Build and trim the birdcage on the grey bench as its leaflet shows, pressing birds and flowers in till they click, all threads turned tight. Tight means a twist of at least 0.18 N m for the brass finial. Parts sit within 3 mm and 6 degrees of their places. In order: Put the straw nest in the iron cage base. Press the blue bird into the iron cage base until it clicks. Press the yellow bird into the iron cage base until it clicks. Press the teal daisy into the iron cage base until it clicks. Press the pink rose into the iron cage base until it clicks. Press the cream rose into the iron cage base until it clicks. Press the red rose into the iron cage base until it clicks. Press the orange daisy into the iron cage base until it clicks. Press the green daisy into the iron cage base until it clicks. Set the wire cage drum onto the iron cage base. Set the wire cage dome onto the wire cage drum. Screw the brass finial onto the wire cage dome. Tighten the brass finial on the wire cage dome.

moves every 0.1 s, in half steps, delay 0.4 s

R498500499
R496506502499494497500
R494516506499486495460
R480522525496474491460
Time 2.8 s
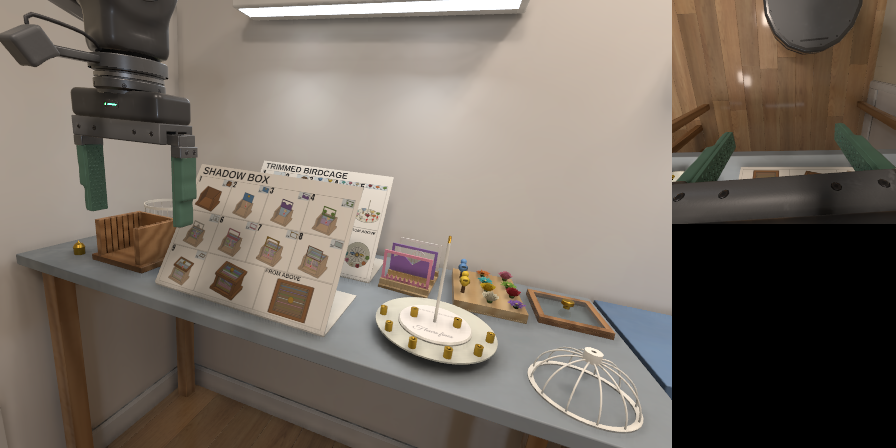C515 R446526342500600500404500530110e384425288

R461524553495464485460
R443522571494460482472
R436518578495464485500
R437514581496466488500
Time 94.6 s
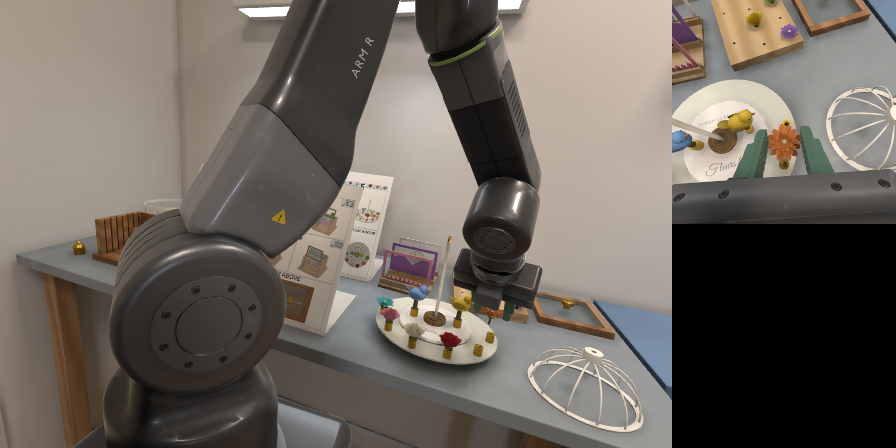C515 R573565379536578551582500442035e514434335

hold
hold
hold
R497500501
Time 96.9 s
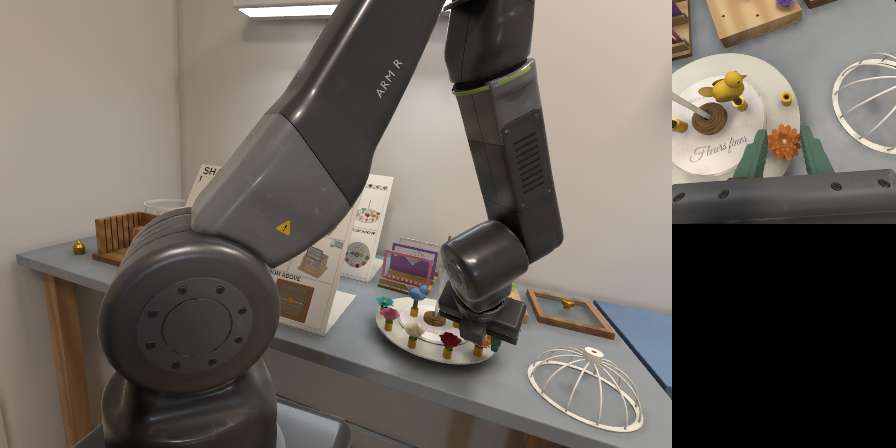C515 R569577375538578550579500439035e526440335

hold
R499498502
R497500501500500500510
R497500501500500500509
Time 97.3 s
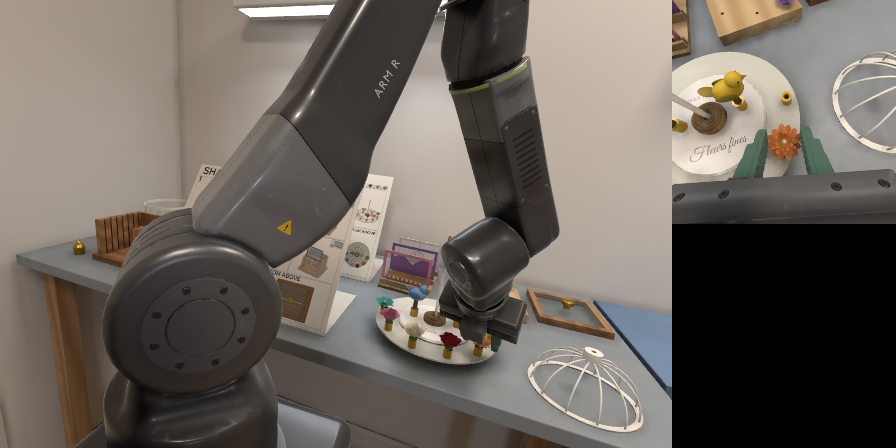C515 R569577375537579549579500439035e525440336

hold
hold
hold
hold
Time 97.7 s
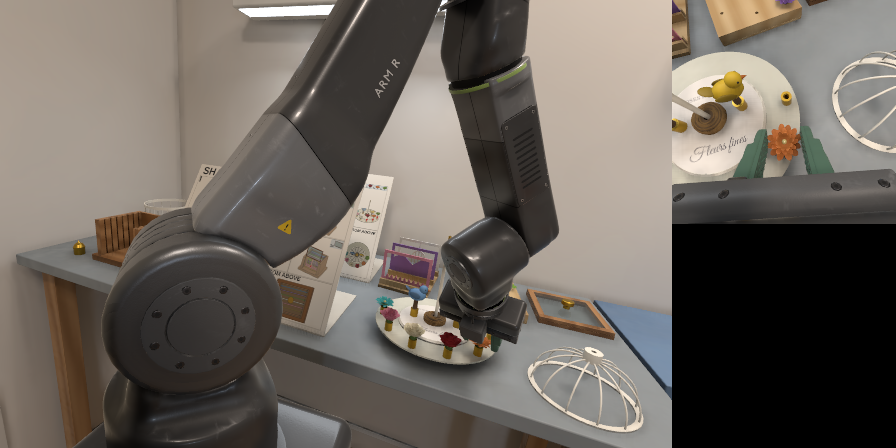C515 R569577375537579548579500439035e525439336

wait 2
R500482500
R503466502
R521454515501496498500
R545450530501490498503
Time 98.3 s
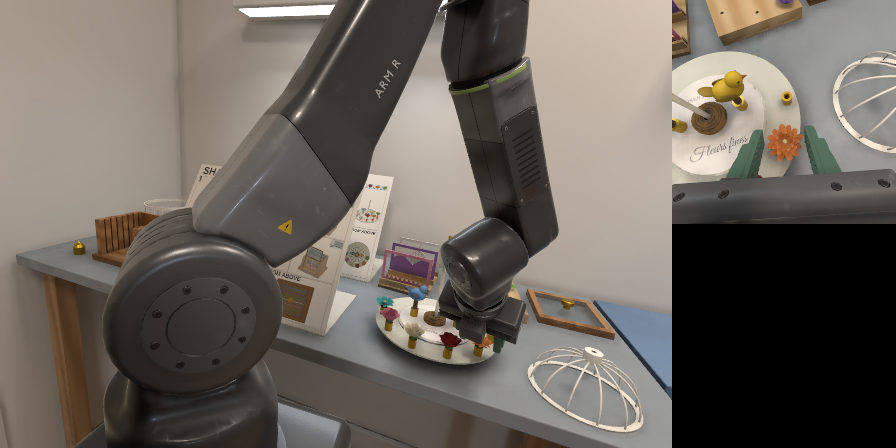C515 R569577375537579548579500439044e525440336

R566458542500490500500
R578468552500492500500
R585476557501492498500
R584478558501490498500
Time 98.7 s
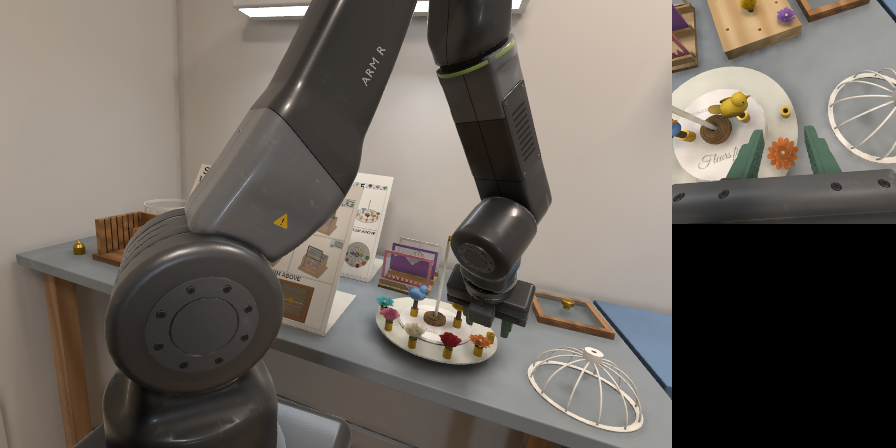C515 R573570377536579550581500441044e519436336

R577484566503488499500
R570492573504488498500
R563500581502488497500
R555504587502486497500
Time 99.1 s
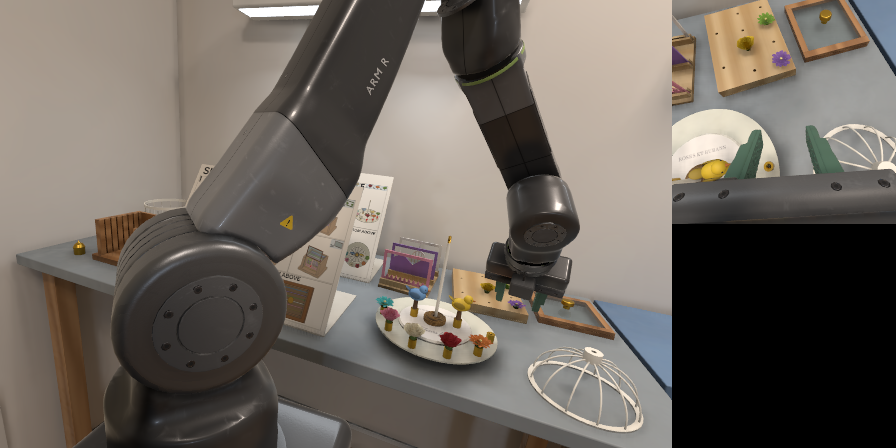C515 R588564387533578552585500447047e520438340

R544512593503486499500
R536518595503488499500
R528524597504490498500
R522528598504490498500
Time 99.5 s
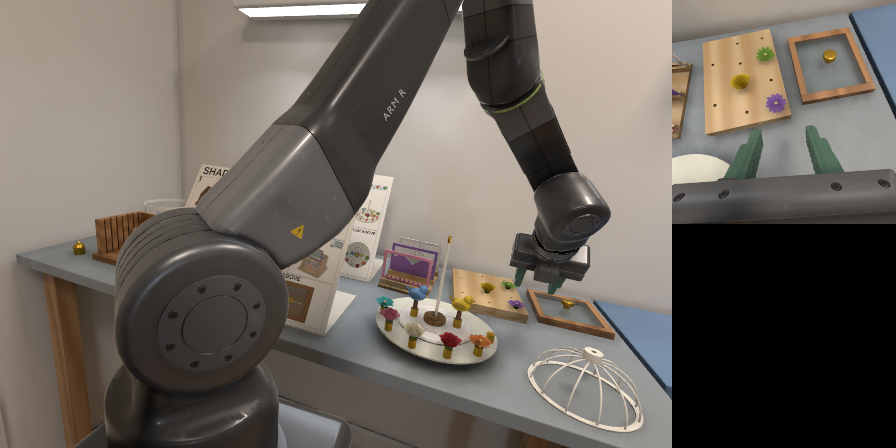C515 R606562406528577557590500456047e529446348

R519528596501490498500
R516528592501492498500
R512522573
R506514548503496499500
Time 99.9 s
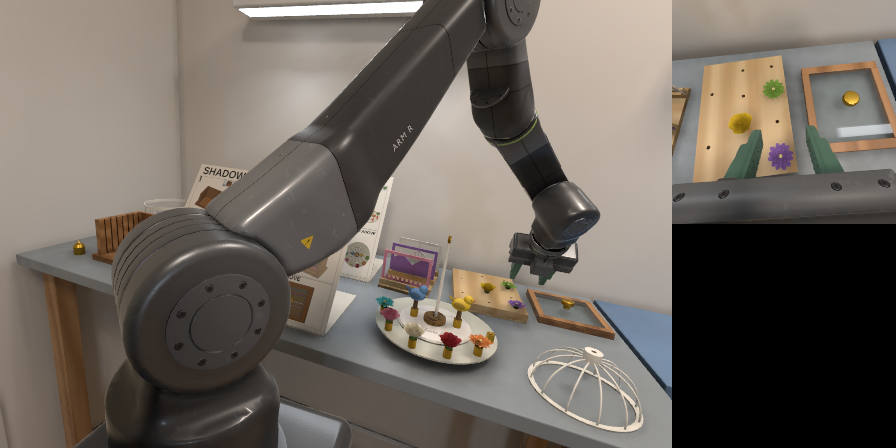C515 R614566424523577560593500464047e537458359

R503504523
hold
hold
hold
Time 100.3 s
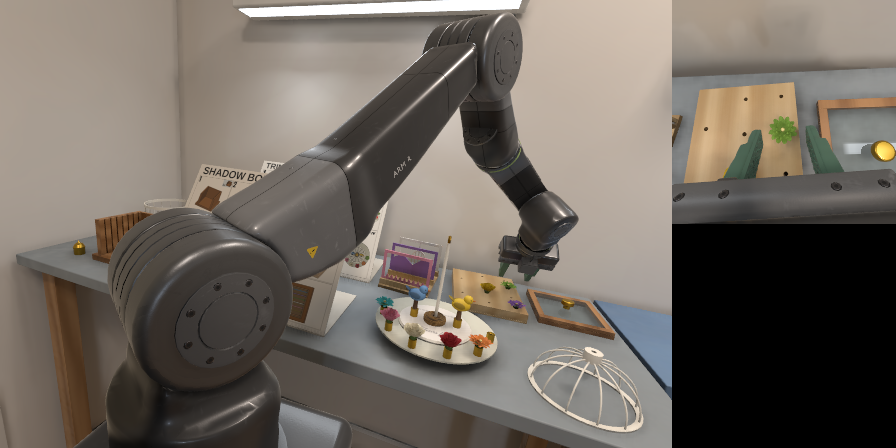C515 R619573445520576561595500469047e542470371

hold
hold
R497496498
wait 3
R500514504501500498500
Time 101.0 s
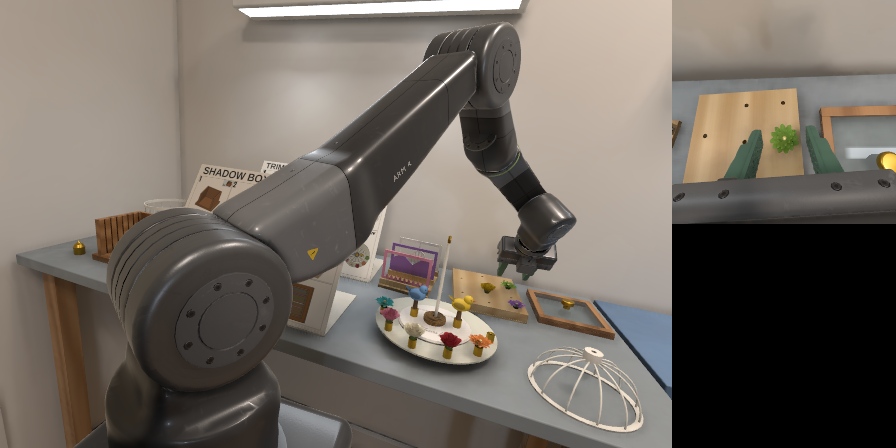C515 R619574447519576562595500470047e542473372

R501530510
R500536512
R501528510
R500516504
hold
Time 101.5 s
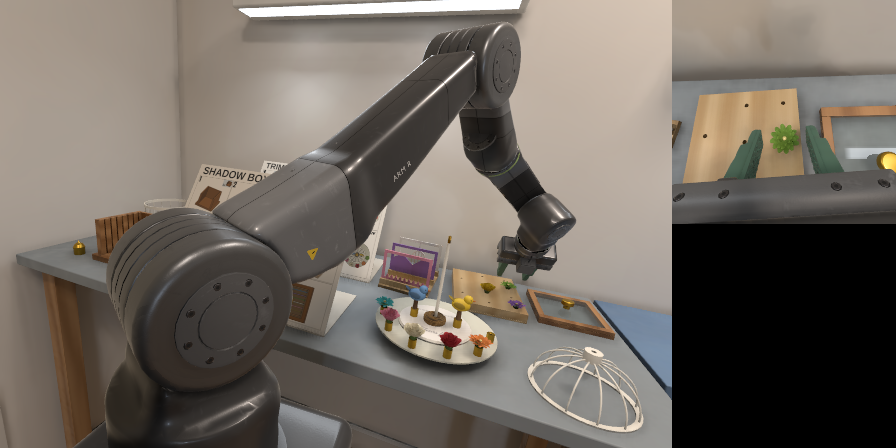C515 R619575447520575563595500470047e543473373

hold
R498496496500500500497
hold
R498498499
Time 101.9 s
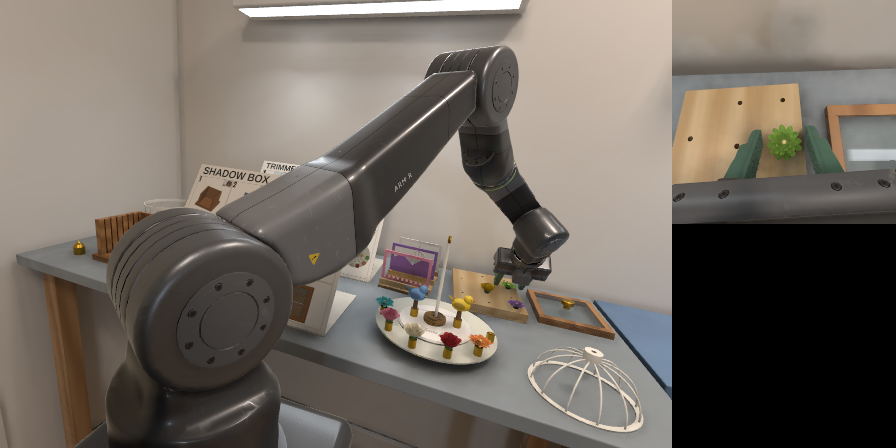C515 R620581449520575563596500470047e545478375

hold
hold
R498498499500500500497
hold
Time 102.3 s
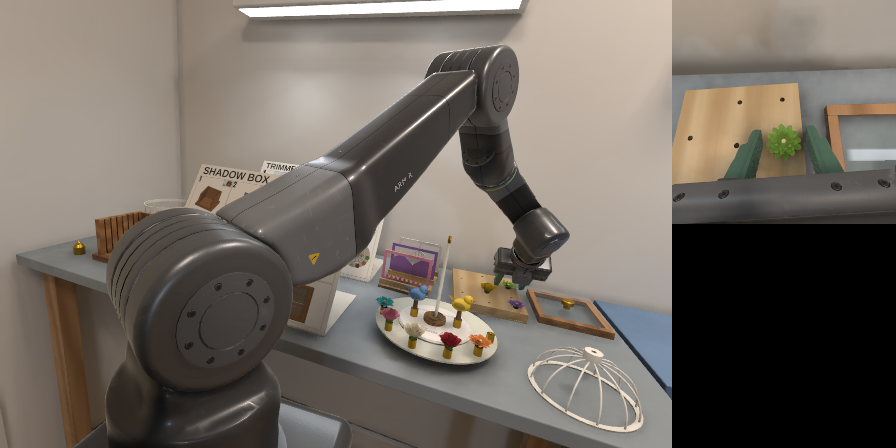C515 R620581449520575563596500470047e545478375

R498496499500500500497
hold
R498498499501500498497
hold
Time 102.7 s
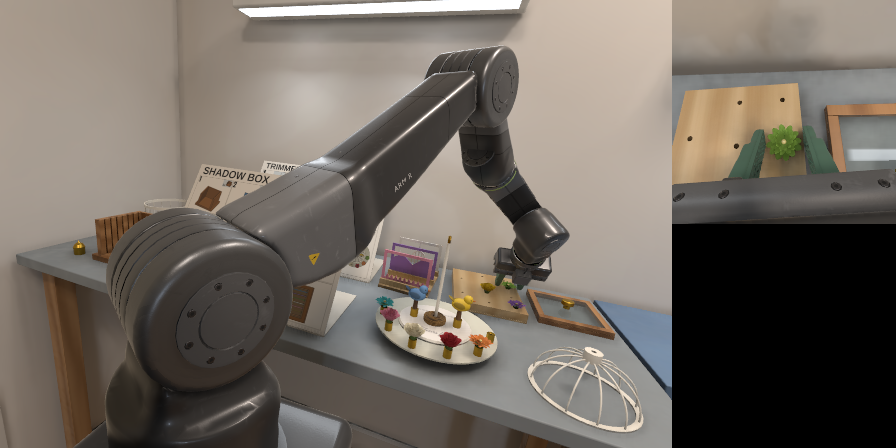C515 R620581449520576563596500470041e545478375

R497498498500500500497
hold
R498498499500500500497
R498498499
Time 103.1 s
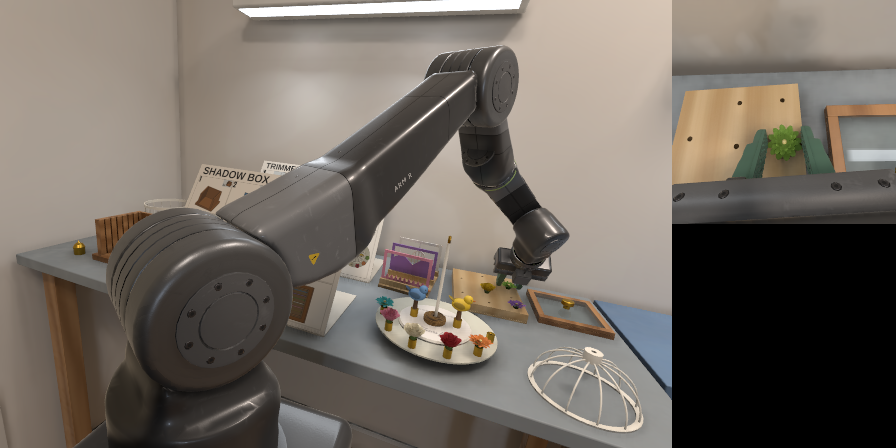C515 R620581449520575563596499470036e545478375

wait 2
R498480499
R497462498
R492448490
R484448476
R467454450
R452464426
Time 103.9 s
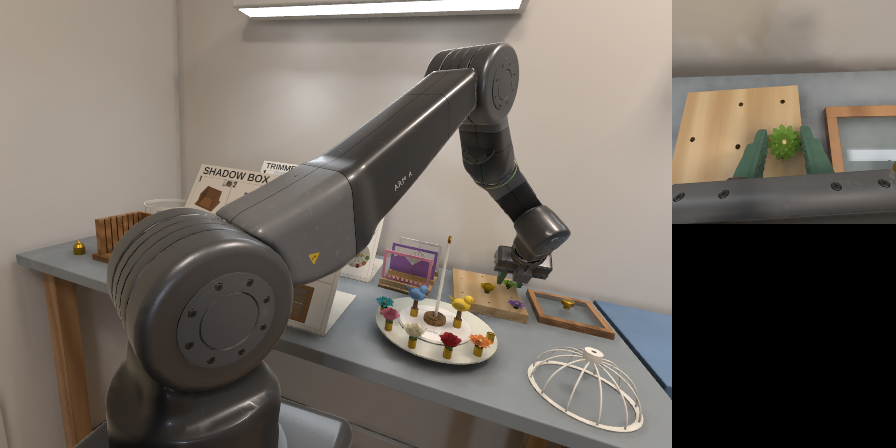C515 R620579449520575563595500470035e544478375

R444472415
R443480413
R441488412
R442494411
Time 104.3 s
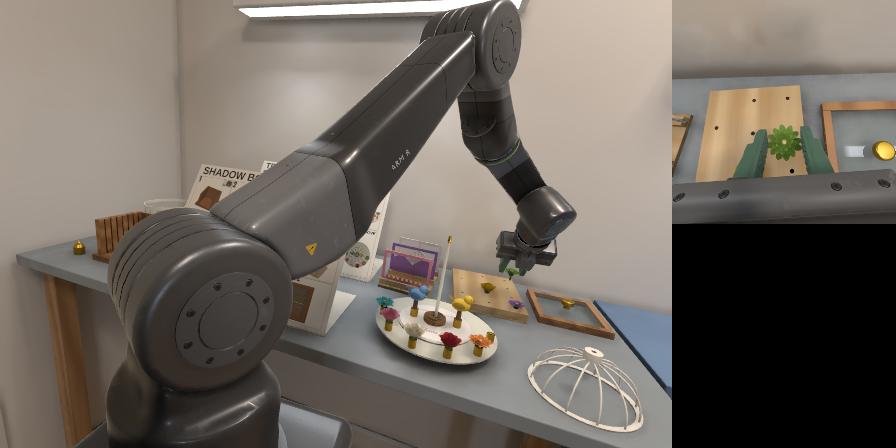C515 R616570444520575563595500470035e540467370

R442500411
R442506411
R442510411
R444512412
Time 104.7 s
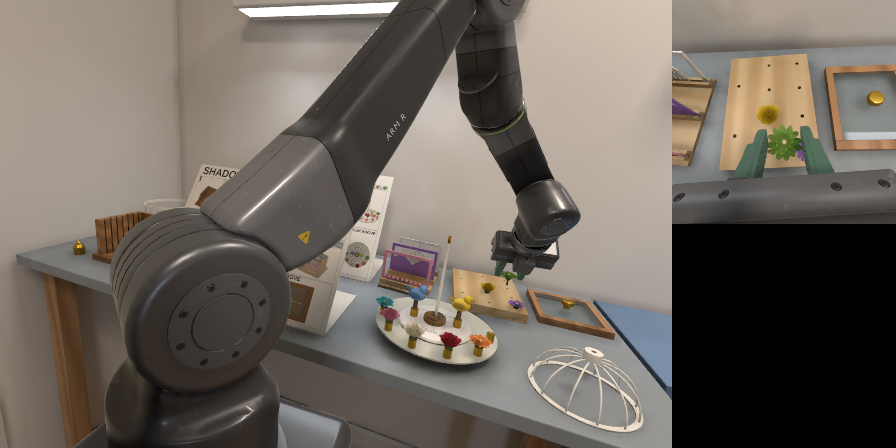C515 R604565425520575563595499470035e533453358

R445516413
R447518418
R457514436
R470510456
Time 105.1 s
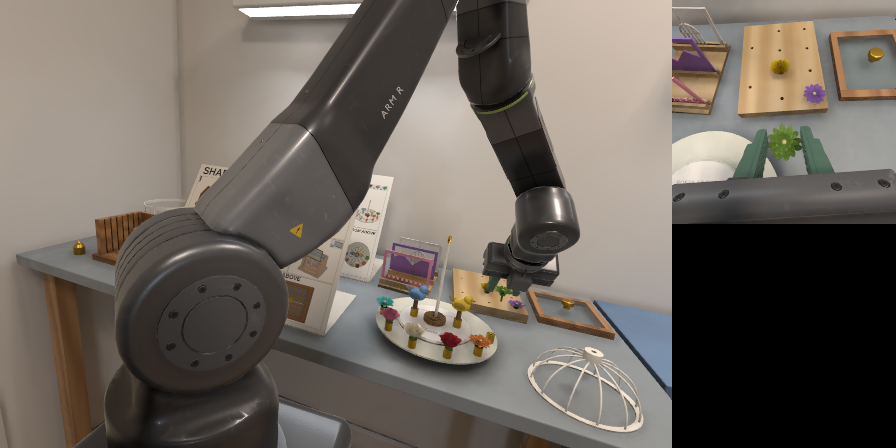C515 R591566406520575563595499470035e528445348

R484506476
hold
hold
hold
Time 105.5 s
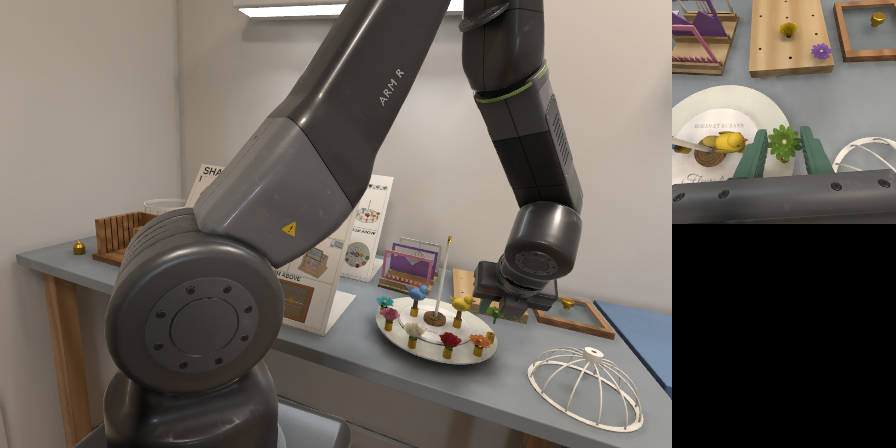C515 R580570389520575563595499470035e527442339

hold
R499504502500500500504
R499512502
R497518501
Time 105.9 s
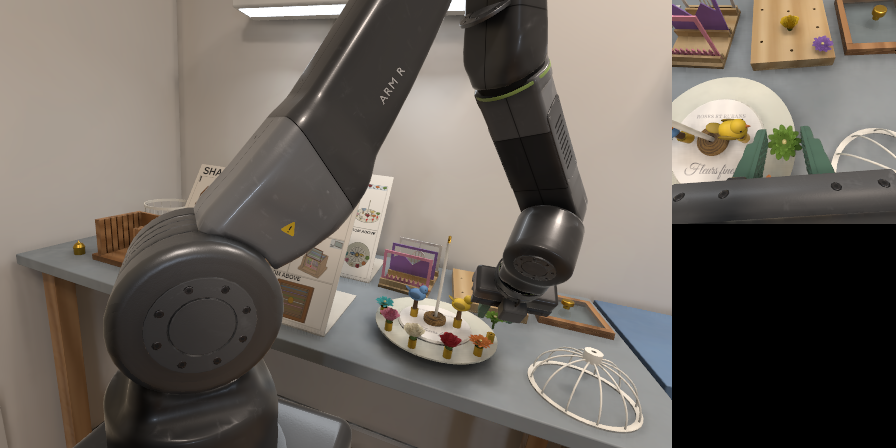C515 R579571386520575563596500470036e527441338

R497520501
R498520499
R498518499
R498518499
R498516499
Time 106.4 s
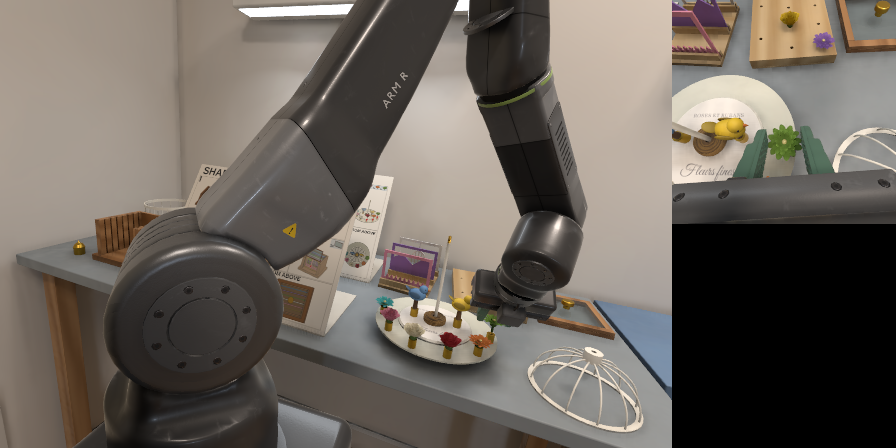C515 R579573386520575563596500470036e529443339

R498516499
hold
hold
R497506501
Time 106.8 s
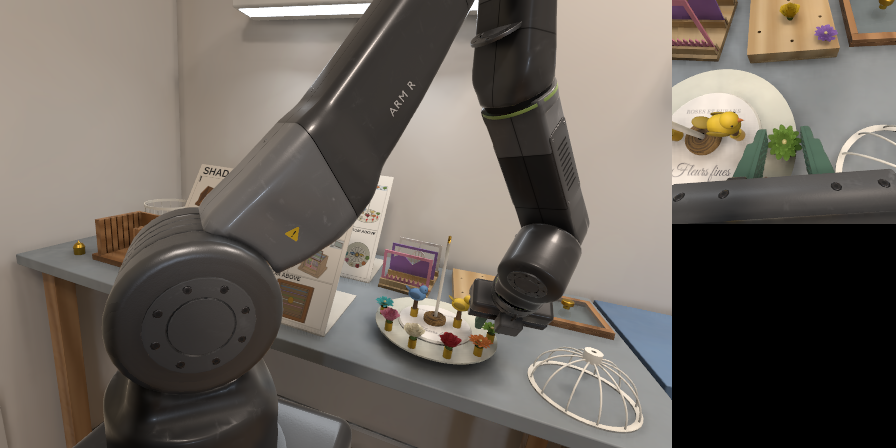C515 R579577386520575563596500470036e533445339

R497498501
R497496501
hold
hold
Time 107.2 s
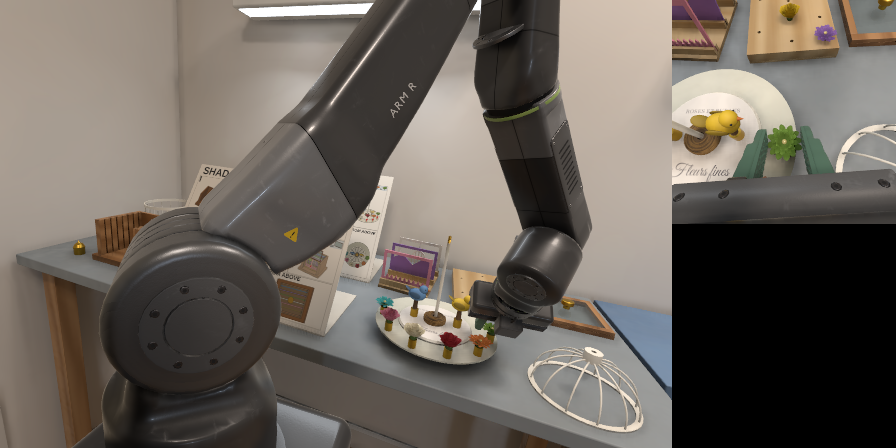C515 R579577386520574564596500470036e533445339

R497498501
R498500499500500500510
R498500499500500500508
hold
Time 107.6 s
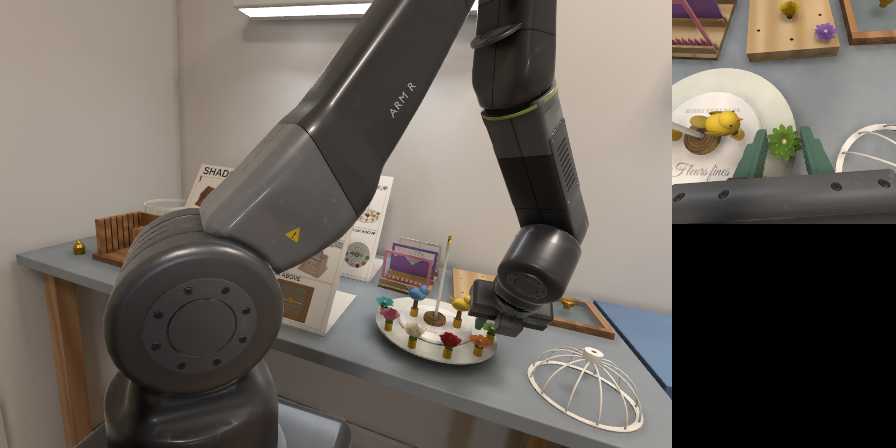C515 R579577386520575563595500470036e532445339

hold
hold
hold
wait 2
R496482495
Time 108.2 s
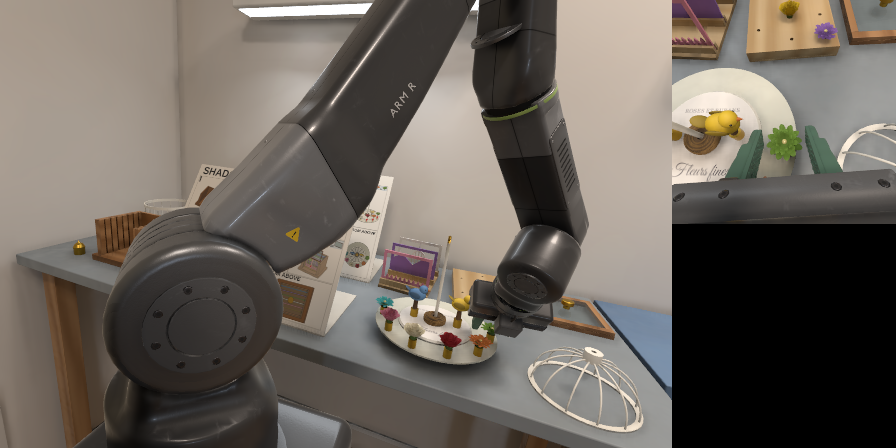C515 R579577386520575563595500470043e533445339

R493460489
R487434487
R484414492
R478404505
R475404518
R474404527
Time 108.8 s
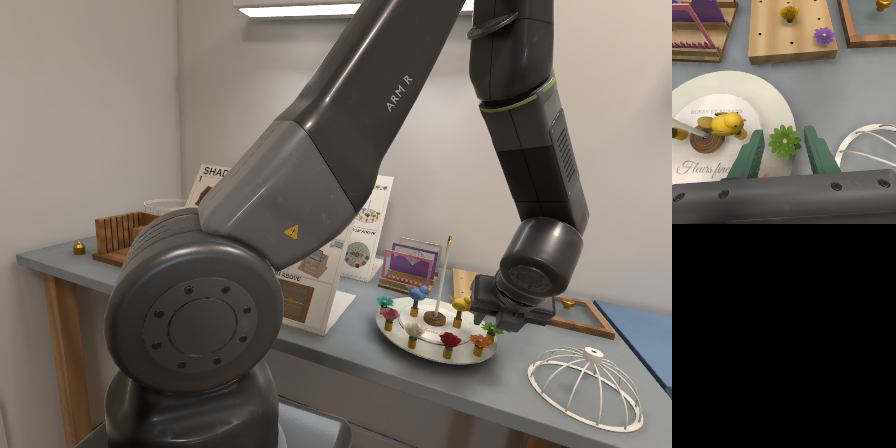C515 R578573385520575563595500470044e529442338

R473406533
R471408536
R473408537
R473410537
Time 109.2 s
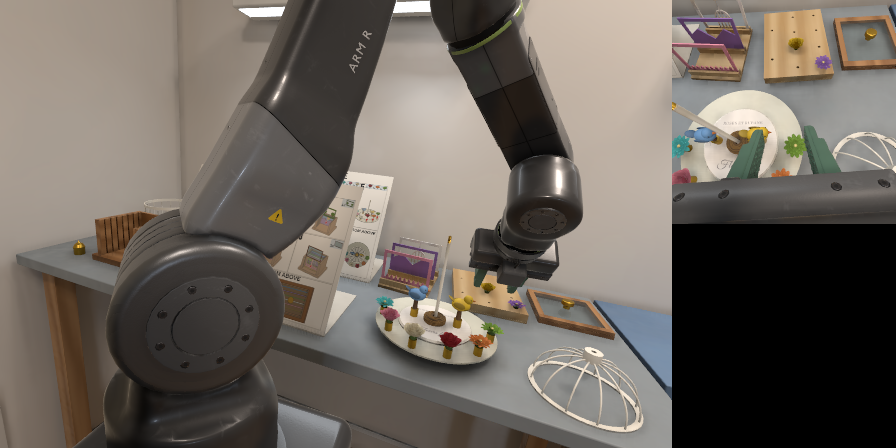C515 R574553386520575563595500470044e510432333

R475416534
R481434528
R487454520
R492478509
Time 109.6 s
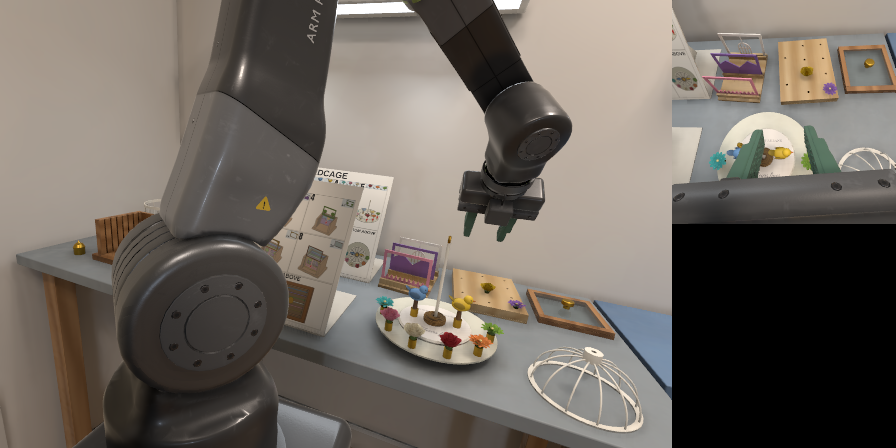C515 R568533394520576562595500470044e492426327

R496492502
hold
hold
hold
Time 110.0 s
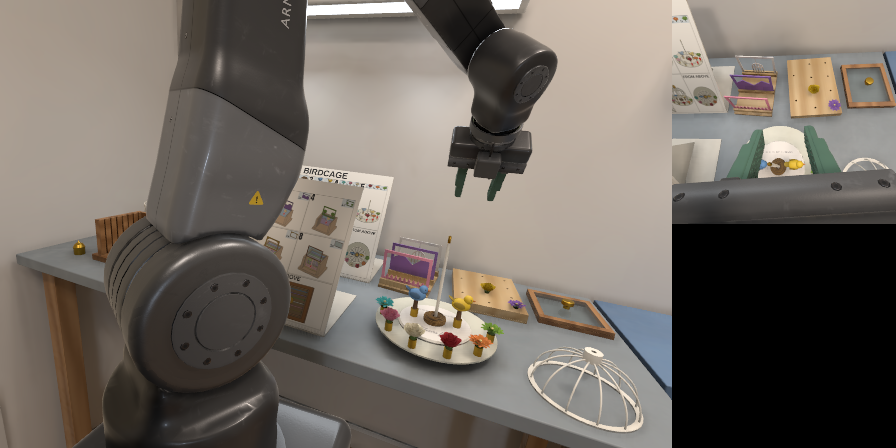C515 R564518400520576562595500470044e484425323

hold
R500500500
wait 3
B499503500
B496513500
R496500500 B491526500
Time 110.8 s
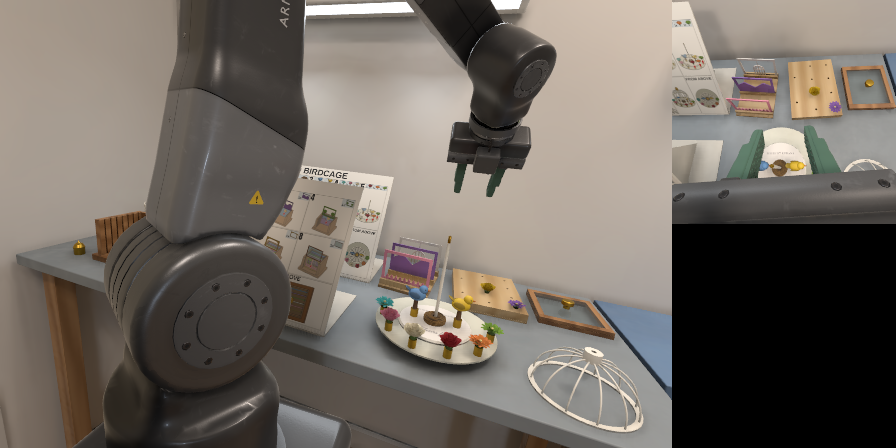C515 R564517400520575563595500470044e483425322

B486539500
B483549500
B482554500
B482556500
B482554500
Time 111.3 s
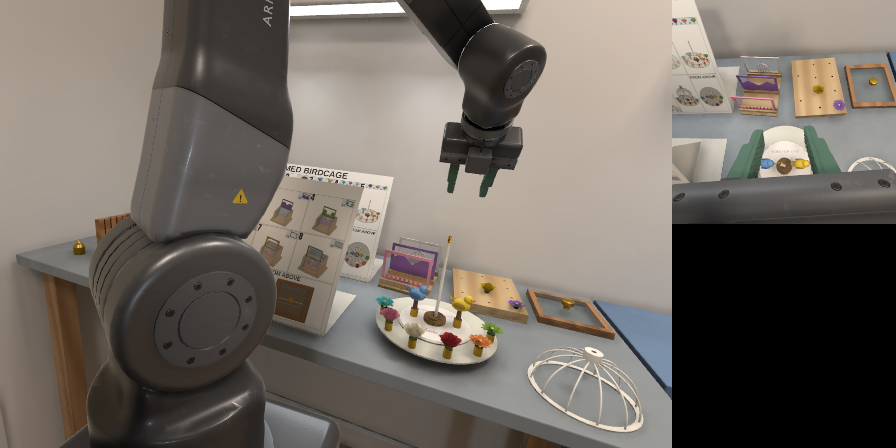C515 R559518400519576563595500470044e477425322

B483548500
B486539500
B491528500
B496514500
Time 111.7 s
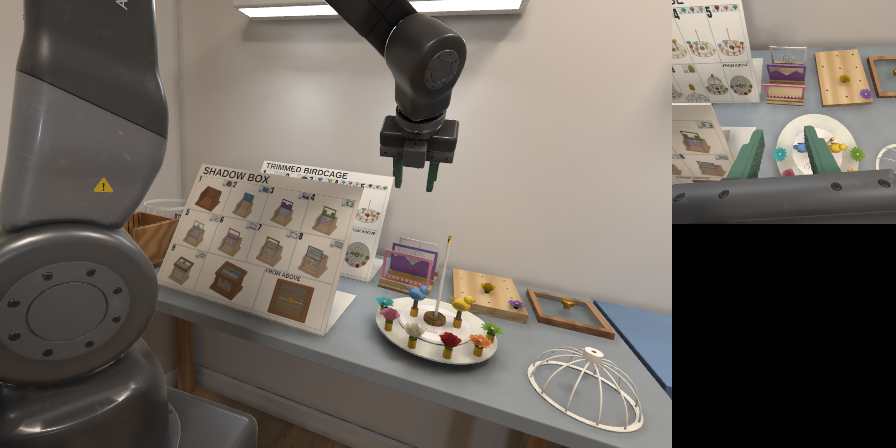C515 R534517399520575563595500470044e453425322

hold
hold
hold
R497498501
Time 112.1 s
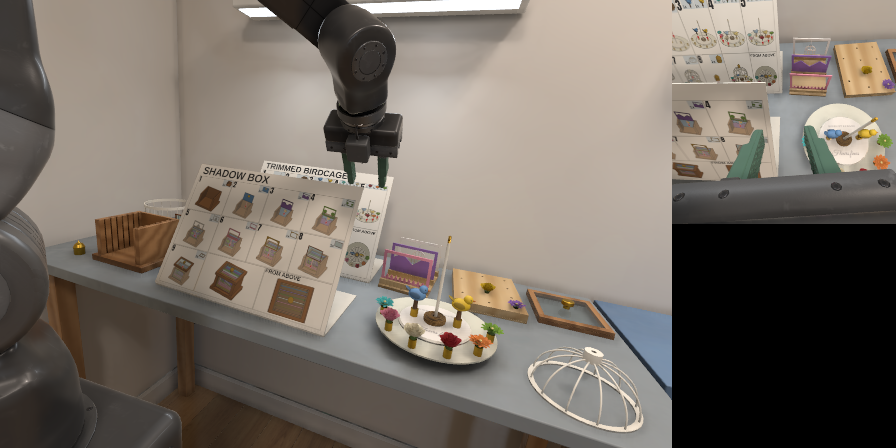C515 R514517399520575563595499470044e434425321

hold
hold
R498498499
R497490501497494493500
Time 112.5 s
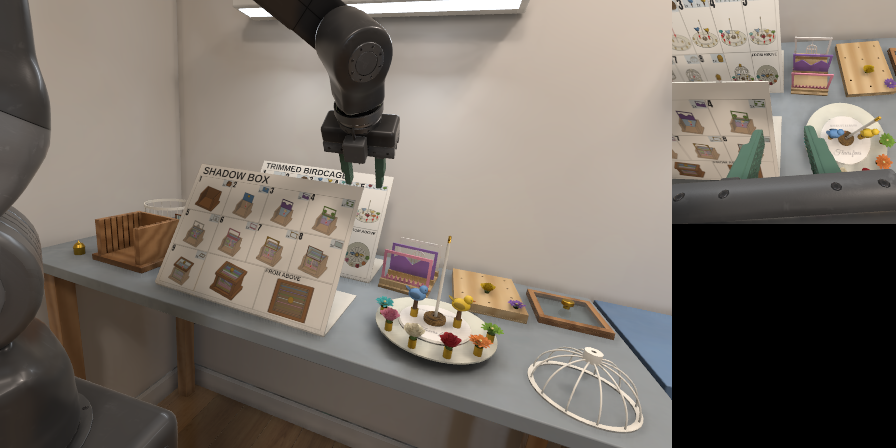C515 R515518399520576563595500470044e434425321

R493482503495484485494
R482480515492470474500
R467482527489458468500
R453482539489450465500
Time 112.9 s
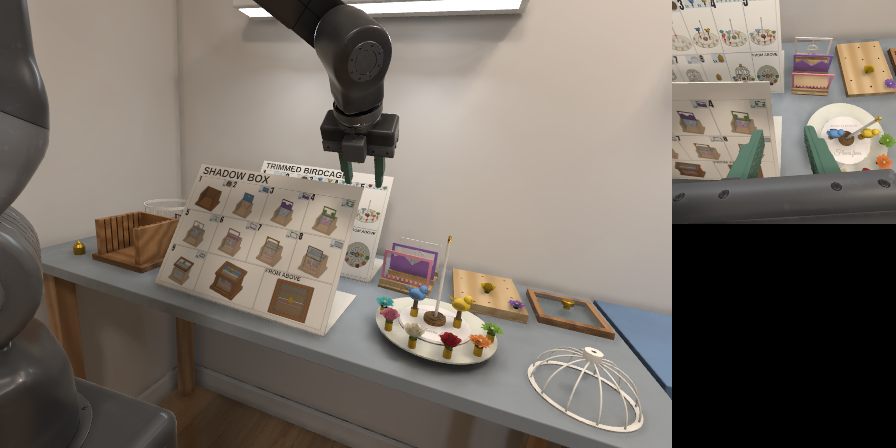C515 R514517399520576562596499471044e434425321

R443484547489448465500
R434486554490448466494
R430486558491446469500
R430488558492446467500
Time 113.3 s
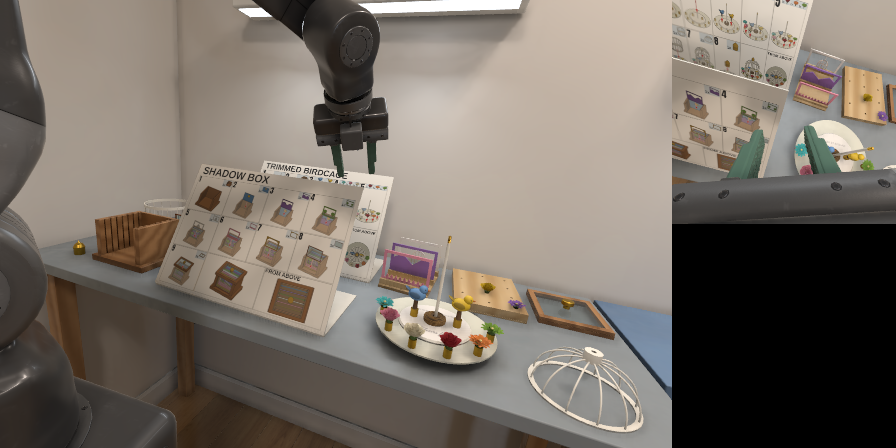C515 R509513403519576562597478497039e431424320

R433490555492446467500
R439490550492448467500
R447492545493448465500
R451492543494448464500
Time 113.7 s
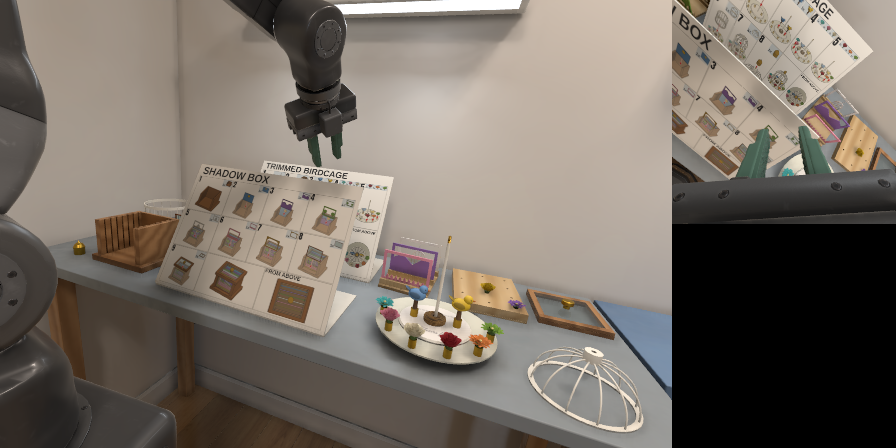C515 R495510416514577562581455537032e428424319

R452492541494448464500
R453492539494450464500
R453492539495450462500
R453492539495450462500
